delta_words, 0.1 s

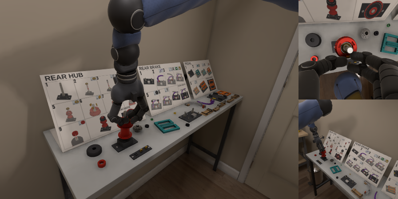R -56 294 499, 2 97 24, 82 -16 55, 1, tips 0 -13 159, 15 13 160, -15 8 159. Base. Camera 421, 2 38 93, 100 -7 0

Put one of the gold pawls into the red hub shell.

R down 5 close 1t500502498i500495497m500501500 B500500500
